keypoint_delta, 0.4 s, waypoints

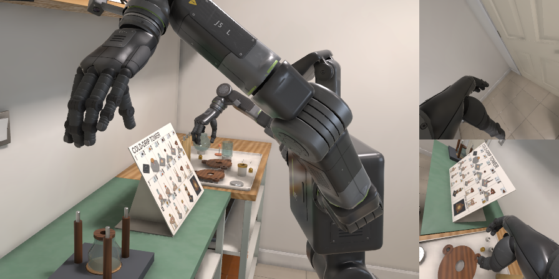R 7 423 1756, -1 100 -1, -80 -2 -60, 57, tips 15 11 124, 24 83 125, 7 83 125, -10 40 66, -22 39 60. L -137 130 582, 0 100 0, 44 0 90, 96, tips 15 12 123, 21 -106 124, 4 -106 125, -13 -107 122, -28 -104 102. Base. Camera 597, 1 23 97, 100 -6 0

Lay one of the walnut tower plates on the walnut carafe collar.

R502626506498499500506501504t500500500i500500500m500500500r500500500l500500500 L500500499501500501500500501 B500500500
